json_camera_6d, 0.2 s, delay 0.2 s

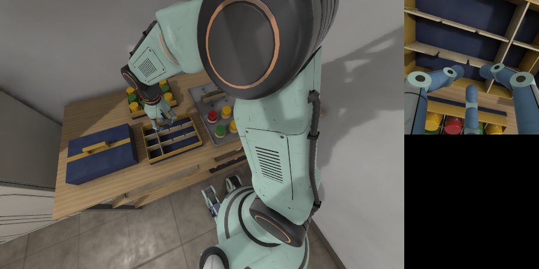R -167 -51 603, 3 48 88, -99 13 -4, 26, tips 0 -21 146, 18 11 146, -19 11 147. Base. Camera 1433, 0 -48 -88
{"arm": {"position": [-0.167, -0.051, 0.603], "rotation": [0.130, 0.866, -0.482, -0.991, 0.129, -0.036], "gripper": 0.026, "thumb": [0.000, -0.021, 0.146], "index": [0.018, 0.011, 0.146], "middle": [-0.019, 0.011, 0.147]}, "base": [0.000, 0.000, 0.000]}

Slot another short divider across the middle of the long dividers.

{"arm": {"position": [-0.107, -0.100, 0.630], "rotation": [-0.182, 0.861, -0.475, -0.983, -0.147, 0.111], "gripper": 0.026, "thumb": [0.000, -0.021, 0.146], "index": [0.018, 0.010, 0.147], "middle": [-0.018, 0.011, 0.147]}, "base": [0.000, 0.000, 0.000]}
